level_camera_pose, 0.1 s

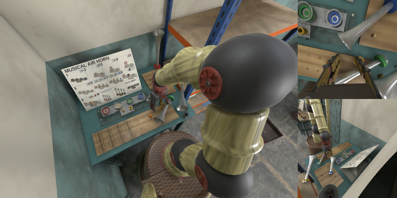R 55 730 381, -1 100 0, 76 1 65, 53. Camera 775, 0 86 51, 100 0 0
R514682345499600500576501565053

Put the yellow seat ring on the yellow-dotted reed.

R518682346500600500570500572053
